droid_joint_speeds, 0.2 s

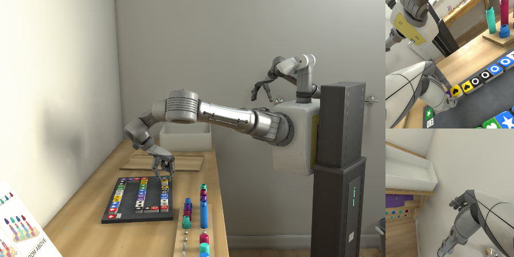R joints 42 82 -2 122 82 -97 44, 547 -423 1061, 0 0 -100, 100 0 0, 104, tips 9 -10 133, 25 112 135, 7 113 135, -11 113 131. L joints 95 100 -105 109 138 -87 -115, 403 481 842, 0 0 -100, 67 74 0, 10, tips 15 -32 134, 16 -68 135, 7 -48 68, -11 -47 60. Torso joints 552. Base. Camera -694 1424 1349, 69 -70 -20, -72 -70 -2

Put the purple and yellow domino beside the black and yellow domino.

[0.00, 0.00, 0.00, 0.00, 0.00, 0.00, 0.00, 0.00, 0.000, 0.000, 0.000, 0.000, 0.000, 0.000, 0.000, 0.000, 0.000, 0.000, 0.000, 0.000, -0.07, -0.04, -0.02, -0.01, -0.02, 0.09, -0.02, 1.00, 0.000, 0.000, 0.000, 0.000, 0.000, 0.000, 0.000, 0.000, 0.000, 0.000, 0.000, 0.000, 0.000, 0.000, 0.000, 0.00]
